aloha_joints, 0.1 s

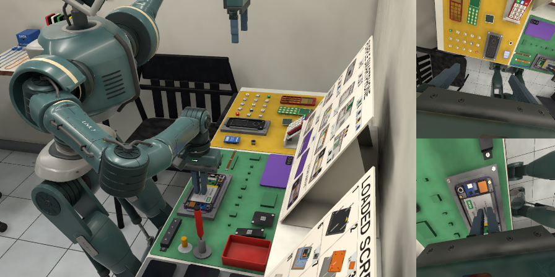R joints 79 34 -98 118 -105 83 -3, 352 -93 30, 0 -2 -100, -100 1 0, 9. L joints -12 122 30 110 125 -92 33, 365 337 320, 0 0 -100, 0 -100 0, 110. Torso joints 366. Base. Camera 698 -992 759, -28 81 -51, 95 29 -7
[-0.216, 2.134, 0.526, 1.920, 2.176, -1.608, 0.574, 1.00, 1.382, 0.586, -1.716, 2.061, -1.828, 1.446, -0.059, 0.08, 0.366, 0.000, 0.000, 0.000]

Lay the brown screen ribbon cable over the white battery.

[-0.215, 2.134, 0.526, 1.920, 2.175, -1.608, 0.574, 1.00, 1.395, 0.580, -1.704, 2.066, -1.809, 1.459, -0.062, 0.09, 0.367, 0.000, 0.000, 0.000]
